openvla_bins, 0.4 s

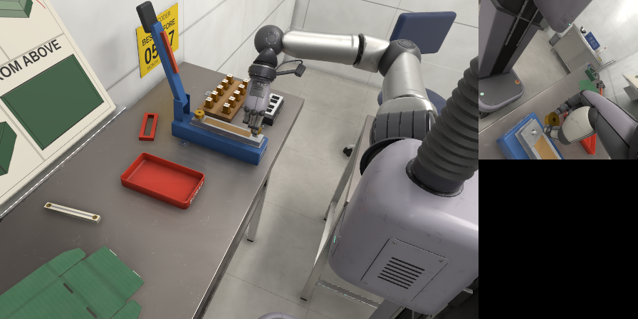R 40 -74 865, -10 72 69, -23 66 -72, 10, tips 13 23 104, 13 55 105, 6 37 56, -8 34 50. Base. Camera 645, 10 -72 -69

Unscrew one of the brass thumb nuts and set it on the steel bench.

104 187 99 128 128 128 0 128 128 128 128 128 128 128 129 126 128 129 126 128 128 128
